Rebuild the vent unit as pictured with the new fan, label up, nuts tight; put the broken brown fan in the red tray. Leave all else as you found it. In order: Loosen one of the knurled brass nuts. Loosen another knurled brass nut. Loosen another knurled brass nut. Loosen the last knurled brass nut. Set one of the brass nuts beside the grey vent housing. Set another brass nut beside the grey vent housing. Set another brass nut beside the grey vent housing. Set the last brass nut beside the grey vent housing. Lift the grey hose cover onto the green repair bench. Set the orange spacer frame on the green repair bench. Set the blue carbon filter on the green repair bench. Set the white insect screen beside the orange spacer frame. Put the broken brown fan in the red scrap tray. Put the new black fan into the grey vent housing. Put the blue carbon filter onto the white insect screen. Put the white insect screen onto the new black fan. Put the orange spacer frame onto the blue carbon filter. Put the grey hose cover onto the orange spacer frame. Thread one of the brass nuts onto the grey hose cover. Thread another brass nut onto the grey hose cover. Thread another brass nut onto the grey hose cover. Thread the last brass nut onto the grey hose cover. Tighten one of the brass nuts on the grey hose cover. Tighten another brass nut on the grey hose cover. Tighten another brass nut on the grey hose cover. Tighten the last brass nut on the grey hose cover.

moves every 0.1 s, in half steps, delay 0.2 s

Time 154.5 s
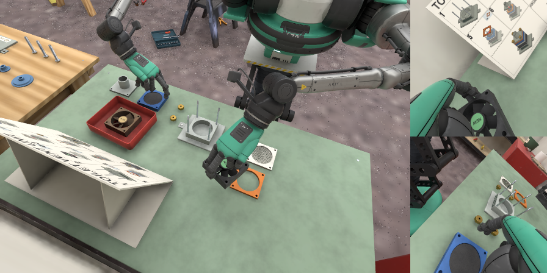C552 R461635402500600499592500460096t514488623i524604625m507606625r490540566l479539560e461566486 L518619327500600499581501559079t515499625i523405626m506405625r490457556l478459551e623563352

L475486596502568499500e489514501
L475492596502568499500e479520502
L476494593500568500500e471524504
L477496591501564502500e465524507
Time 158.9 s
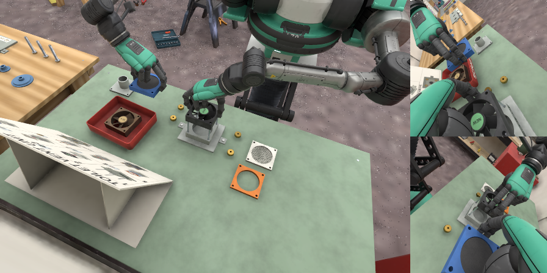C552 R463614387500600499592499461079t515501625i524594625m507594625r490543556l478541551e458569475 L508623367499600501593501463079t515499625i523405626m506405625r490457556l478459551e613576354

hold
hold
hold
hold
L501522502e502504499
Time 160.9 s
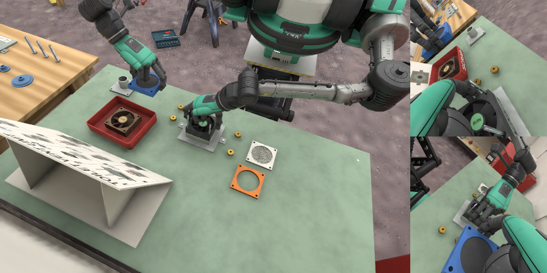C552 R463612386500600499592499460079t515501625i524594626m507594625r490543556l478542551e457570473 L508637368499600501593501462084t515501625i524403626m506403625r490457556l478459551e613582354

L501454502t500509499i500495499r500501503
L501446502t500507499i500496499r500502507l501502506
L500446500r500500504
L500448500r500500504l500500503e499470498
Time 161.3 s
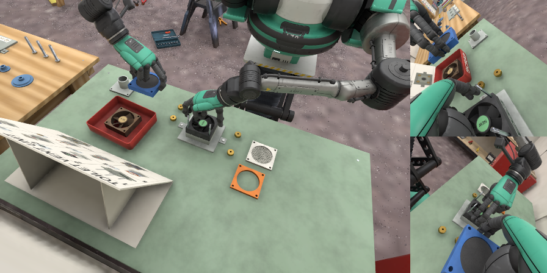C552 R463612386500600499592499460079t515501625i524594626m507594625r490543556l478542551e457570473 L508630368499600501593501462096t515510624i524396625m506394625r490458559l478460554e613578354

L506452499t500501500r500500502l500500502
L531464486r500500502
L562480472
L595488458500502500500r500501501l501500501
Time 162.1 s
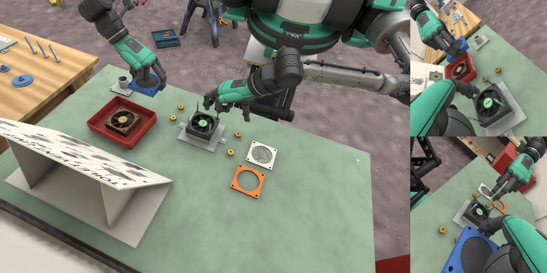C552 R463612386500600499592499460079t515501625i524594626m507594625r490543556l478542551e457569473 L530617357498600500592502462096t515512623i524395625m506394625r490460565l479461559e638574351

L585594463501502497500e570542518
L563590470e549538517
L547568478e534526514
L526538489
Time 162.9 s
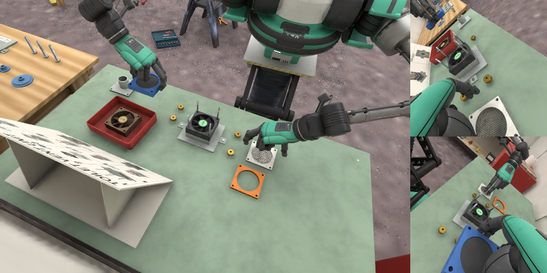C552 R463612386500600499592499460079t515501625i524594626m507594625r490543556l478542551e457570473 L556639346500600500592501461096t515512623i524395625m506394625r490460566l479461559e657583355

L502518499t500497501i500502501m500503500
L502536499t500495502m500502501
L501542502t500488503i499505502m500505501r500500498l500500498
L500536500t499500500i500501500m500501500r500500501l500500501
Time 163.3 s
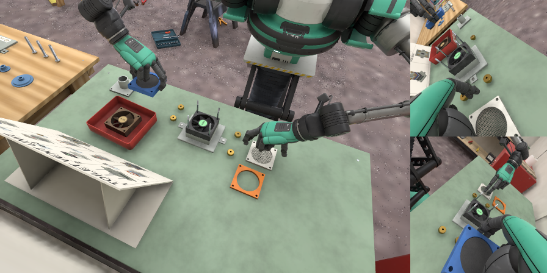C552 R463612386500600499592499460079t515501625i524594626m507594625r490543556l478542551e457570473 L556640346500600500592500461096t515512623i524395625m506394625r490460566l479461559e657584355

L500522500t500503499r500500501l500500501
Li500497499
hold
hold
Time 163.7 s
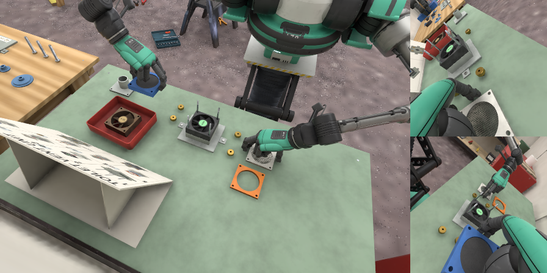C552 R463612386500600499592499460079t515501625i524594626m507594625r490543556l478542551e457570473 L556648346500600501592501461093t515507624i524401626m506398625r490460566l479461560e656587356

Lt500493501i500501499m500505500
Lt500487501i500507499m500511500
Lt500487500i500507499m500512500
Lt500490499m500512500
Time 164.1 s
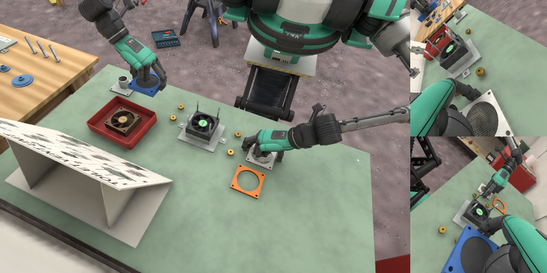C552 R463612386500600499592499460079t515501625i524594626m507594625r490543556l478542551e457570473 L556648346499600501592501461085t515502625i523403627m506401625r490460566l479461560e656587356

Lt500497500i500496500m500501500
Lt500490502i500501502m500504501r500500498l500500498
Lt500482501i500507502m500508500r500500497l501500497
Lt500480501m500510500r500500497
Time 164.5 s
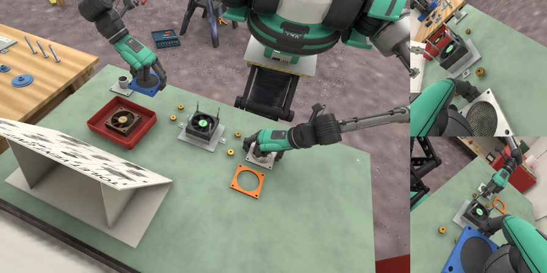C552 R463612386500600499592499460079t515501625i524594626m507594625r490543556l478542551e457570473 L556648346499600500592501461082t515500624i523403626m506404625r490460566l479461560e656587356

Lt500480500m500512500r500500497l501499497
Lt501480500i499507501r500500497
L501498502r500500497l500500498
L501492502r500500497l500500498
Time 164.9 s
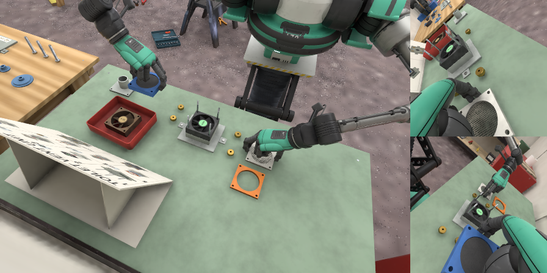C552 R463612386500600499592499460079t515501625i524594626m507594625r490543556l478542551e457570473 L556648346500600500592500461079t515498625i524404626m506404625r490460561l479460555e656587356

L500478500
L498466501r500499497l500499498
Rt499522500m500490500 L488458506
L472448512e481474490
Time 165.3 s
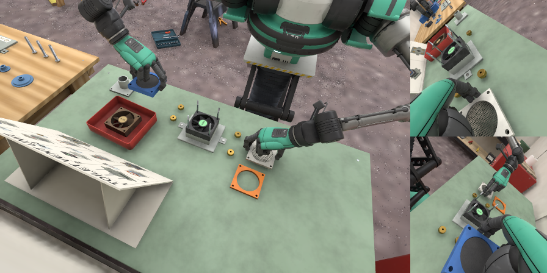C552 R463612386500600499592499460079t515501625i524594626m507594625r490543556l478542551e457570473 L555644346500600500592500461079t515498625i523404626m506405625r490460558l479460553e656586355

L456430520t500480500i500507501r499499499l500499499e468466485
R500500500 L444414527e455462483
L432410530e442462483
Rt502521500 L424418532r500499499l500500499e432462486
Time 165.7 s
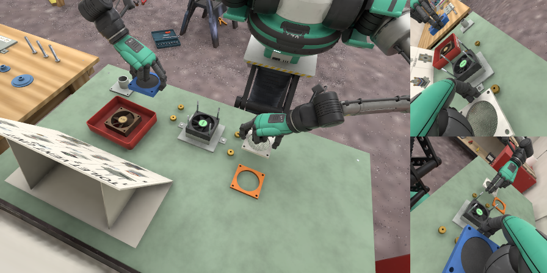C552 R463612386500600499592499460079t514501624i524594626m507595625r490543556l478542551e457570473 L548632350500600500592500461079t515498625i523404626m506405625r490458557l478459552e653581353

L412444539
L399472543
L393488546498498501500
L397494544e403488512
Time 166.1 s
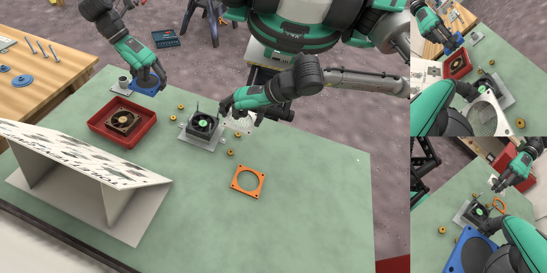C552 R463612386500600499592500460079t514501624i524594626m507595625r490543556l478542551e457570473 L528617358500600501592500461079t515498625i524404626m506405625r490458556l478459551e631573350

L415498537e418488515
L438498528
L467498515
hold
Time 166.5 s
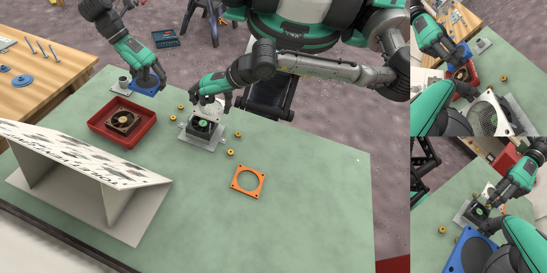C552 R463612386500600499592499460079t514501624i524594626m507594625r490543556l478542551e457570473 L509616366501600500592499461079t515498625i524404626m506405625r490458556l478459551e613571353

L500500500
Rt503522500
hold
hold
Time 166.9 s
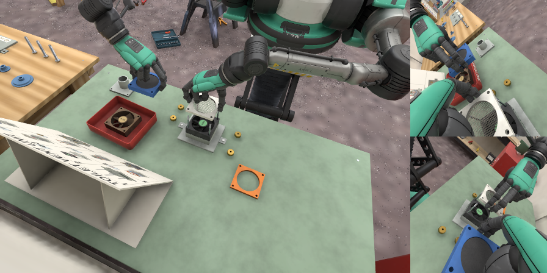C552 R463612386500600499592499460079t514501624i524594626m507594625r490543556l478542551e457570473 L507616367500600500592500462079t515498625i524404626m506405625r490458556l478459551e612571354

L502512499497500504500
L502524499494500505500
L502524499
Rt500522500 L500518500
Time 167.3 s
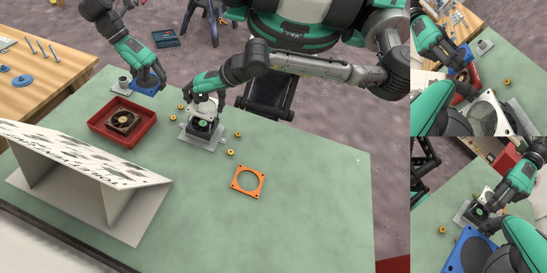C552 R463612386500600499592499460079t516500625i524594626m507594625r490543556l478542551e457570473 L507618367498600498592501461079t515498625i524404626m506405625r490458556l478459551e613573354

L500514500
L500512500
hold
hold
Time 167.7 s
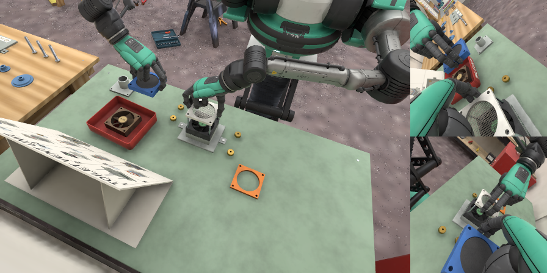C552 R463612386500600499592499460079t516500625i524594626m507594625r490543556l478542551e457570473 L507622367498600497592501461079t515498625i524404626m506405625r490458556l478459551e613575354

L501500502
hold
hold
hold
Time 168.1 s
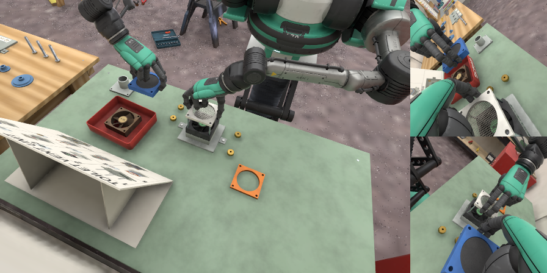C552 R463612386500600499592499460079t516500625i524594626m507594625r490543556l478542551e457570473 L507622367497600497592501461079t515498625i524404626m506405625r490458556l478459551e613575354

L502506499
L502514499
L500516500
L500514500
L501508502
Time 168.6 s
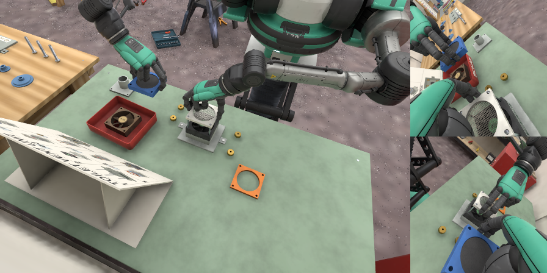C552 R463612386500600499592499460079t516500625i524594626m507594625r490543556l478542551e457570473 L508625367498600497592501461079t515498625i524404626m506405625r490458556l478459551e613576354

hold
hold
hold
L500522500
L500542500e498512501
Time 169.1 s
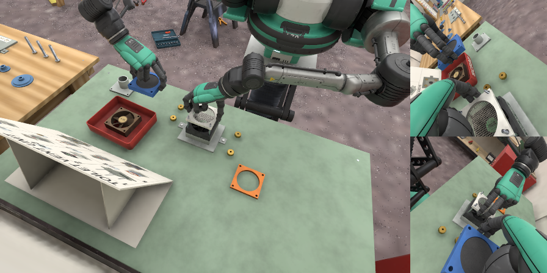C552 R463612386500600499592499460079t516500625i524594626m507594625r490543556l478542551e457570473 L508626367498600497592501461079t515498625i524404626m506405625r490458556l478459551e614577354

L500540500
L500526500
L500514500
hold
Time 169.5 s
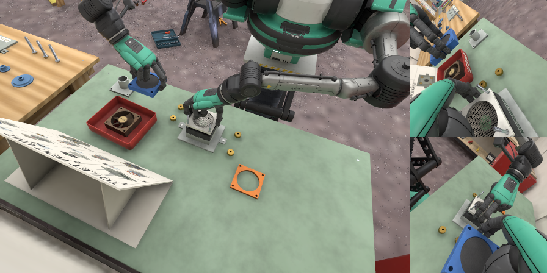C552 R463612386500600499592499460079t516500625i524594626m507594625r490543556l478542551e457570473 L507632367498600497592501461079t515498625i524404626m506405625r490458556l478459551e613579354

Rt499522500
hold
Lt500485501i500505501m500509500
Lt500495500i500502500m500503500
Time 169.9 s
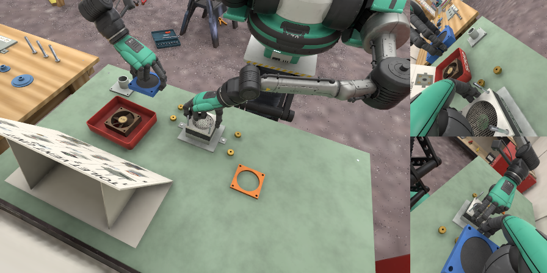C552 R463612386500600499592499460079t515501625i524594626m507594625r490543556l478542551e457570473 L507634367498600497592501461079t515498625i524404626m506405625r490458556l478459551e613580354

Lt500501500i500499500m500499500
L500500500t500501500i500499500m500499500
Rt502522500 L500498500t500501500i500498500m500498500
L502494499t500502500i500498500m500498500
R502498499 L502486499t500507500i500496499m500494500r500501501l500501501
R513498495 L501464502t500510499i500495499m500492500r500503503
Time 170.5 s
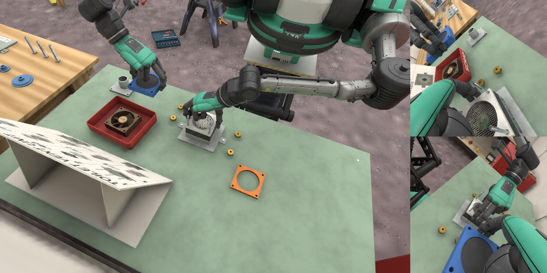C552 R463612386500600499592499460079t514501624i524594626m507594625r490543556l478542551e457570473 L507634367498600497592501461084t515501625i524402626m506403625r490458556l478459551e613580354

R526500489 L501444502i500495499r500502506l501502505
R537500485 L501436502t500504499i500496499l501501504
R544500482 L504438498
R553500477 L517460480r500500502l500500502
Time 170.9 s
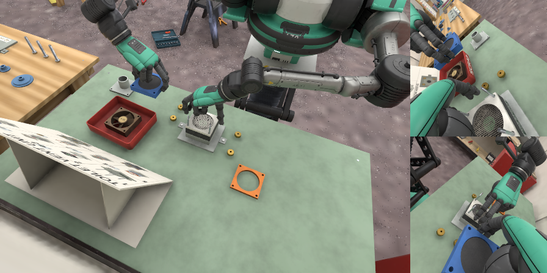C552 R466612384500600499592500460079t515500625i524594626m507594625r490543556l478542551e457570472 L508625367497600497592501462096t515510624i524396625m506394625r490460560l478461554e614575353

R559500474 L534482458r500500502e529490492
R563500474 L552494435502500499500r500500502l500500502e546498490
R563500474498500501500 L565494417r500500502e554506490
R563500474 L572498409504500498500r500500502l501500502e554510492
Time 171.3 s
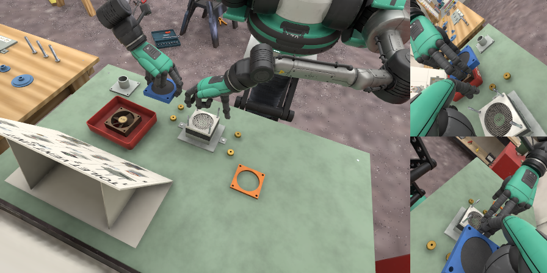C552 R476613380500600499592500460079t515500625i524594626m507594625r490543556l478542551e457571469 L511618362497600497592501462096t515512623i524394624m506394625r490460563l478461557e617573352

R563500474e497502468 L572502409503502496500r500500502e547510496
R560502473 L567526416e539518498
R559500474 L562554423l500500501e534528500
R556502478 L555574431502500499500e524536503
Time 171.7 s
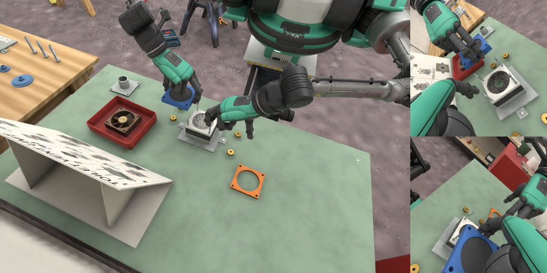C552 R492613373499600499592500460079t515500625i524594626m507594625r490543556l478542551e456572461 L528618341498600499592501461096t515512623i524394624m506394625r490460566l479461559e631576351

R550500479 L548576439502500499500e513536504
R539500484 L538566451e509528504
R530500489500500500500 L527548466
R517498494 L513524482499500498500
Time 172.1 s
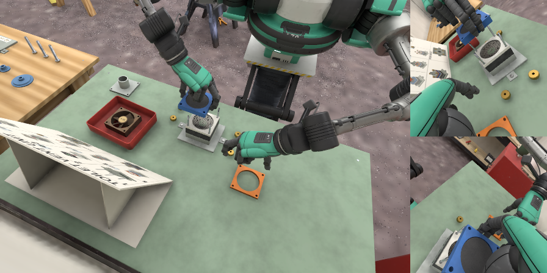C552 R502613368499600499592500460079t515500625i524594626m507594625r490543556l478542551e456573455 L538632328499600500592501461096t515512623i524394624m506394625r490460566l478461560e635582351

Rt503522500m499490500 L504508495
hold
L499498503500500500500
R501502502 L500500500t500498501i500502501m500502500
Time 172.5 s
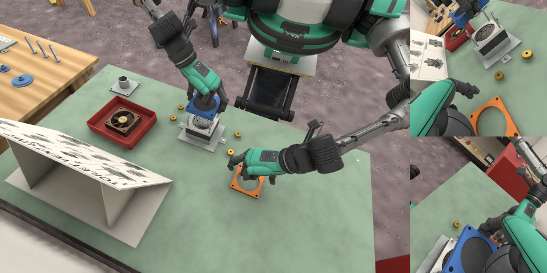C552 R506613366499600499592500460079t516500625i524594626m506594626r490543556l478542551e456574452 L542639323500600500592500460096t515512623i524394624m506394625r490460566l478461560e635585352

R501512502497500499500t500522500 L500512500t500496501
R501524502496502497500 L498524501t500490503i500505502m500505501r500500498l500500498
R500524500 L498528501t500498501i500502501m500501500r500500499l501500500
R498518501 L500528500t500503500i499500500r500500501
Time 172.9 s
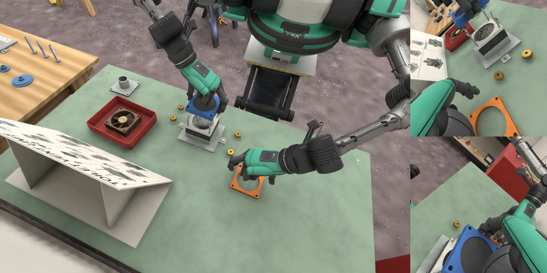C552 R507615367500600497592499460079t516500625i523594626m506594626r490543556l478542551e456575453 L542641323500600500592500460096t515508624i524396625m506396625r490460566l478461560e634586352

R500514500 L500526500i500498499r500500501l500500501
R500512500 L501524502
L501514502
R500502500
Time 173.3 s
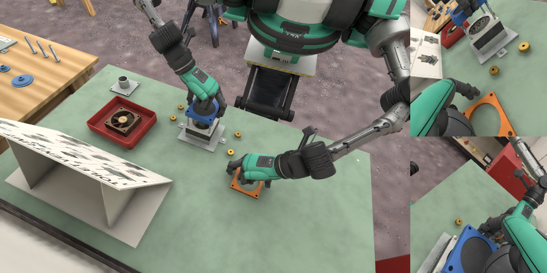C552 R506619367500600497591498459079t515500625i523594626m506594626r490543556l478542551e456575454 L542647324500600500592500460096t515509624i523398625m506397625r490460566l479461560e634589353

hold
L500502500
R500500500 Lt500495501i500505501m500503500
R500506500t500522500m501490499 Lt500489501i500510501m500509500
R500514500500498500500 Lt500486500i500513500m500512500
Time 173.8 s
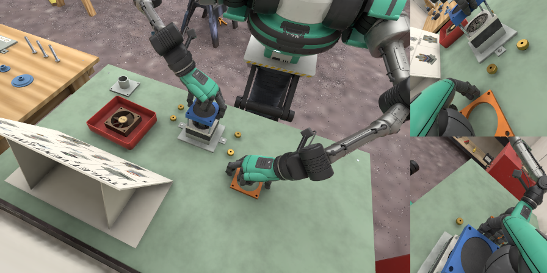C552 R506620367501600497591498459079t515500625i523594626m506594626r490543556l478542551e456576454 L542648324499600500592501460096t515509624i524397625m506397625r490460566l478461560e634589353

R500516500 Lt500489500i500510500m500513501
R503514501 L502502499t500499500i500499500m500502501
Lt500493501i499503501m500502500r500500499l501500499
R500502500 Lt501483501i499508501m500506500r500500497l501500497
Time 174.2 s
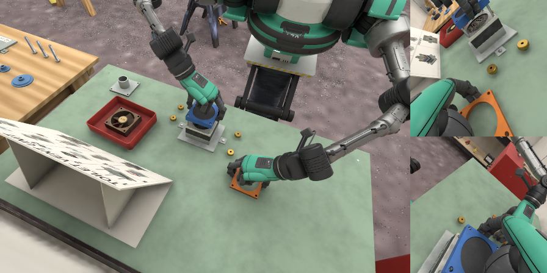C552 R506623367501600497592498460079t515500625i524594626m507594625r490543556l478542551e456576454 L542648324499600500592501460081t515501624i524406625m507405625r490460566l478461560e634589353

Lt501478501i499512501m500509500
Lr500500497l501500497
Lt501478500i499513501m499511500r500500497
L500502500r500500497l500500498
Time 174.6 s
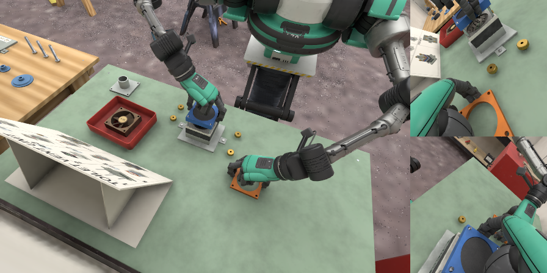C552 R506624367501600497592498460079t515500625i524594626m507594625r490543556l478542551e456576454 L542648323499600500592501460079t515499625i524406626m507405625r490460563l479461557e634589353

L500498500r500500497l500500498
L502492499
L502478499r500499497l500499498
L502466504
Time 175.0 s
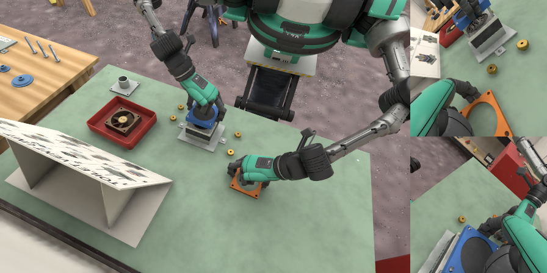C552 R506624366501600497592498460079t515500624i524594626m507594625r490543556l478542551e456577454 L542648324500600500592500460079t515499625i523406626m506406625r490460560l479461554e634589353

L506458520
L513452538r500499499l500499498e536474495
L521436554e550466497
Rt502522500m499490500 L526422568e556464500
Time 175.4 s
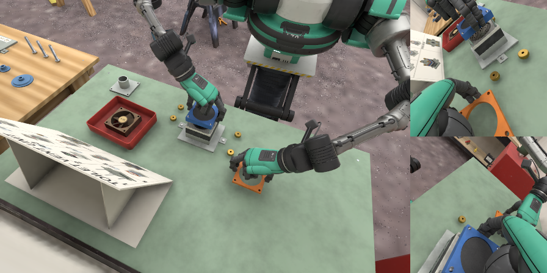C552 R506624366501600497592498460079t515500625i524594626m507594625r490543556l478542551e456577454 L543639327500600500592500461079t515499625i523406626m506406625r490459557l479459552e639585352

L529414573r499499499l500499500e555464503
L529418573502498499500e547464505
L523432562
L518446547
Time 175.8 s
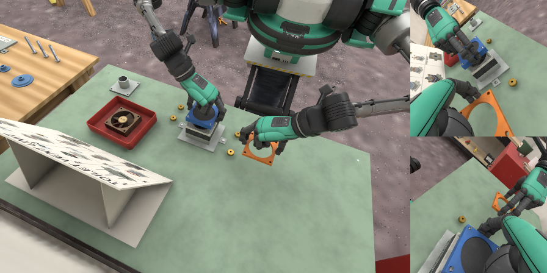C552 R506624367501600497592498460079t515500625i523594626m506594626r490543556l478542551e456577454 L549621342500600499592500461079t515499625i523406626m506406625r490458556l478458551e650577352

L509470527
hold
hold
hold
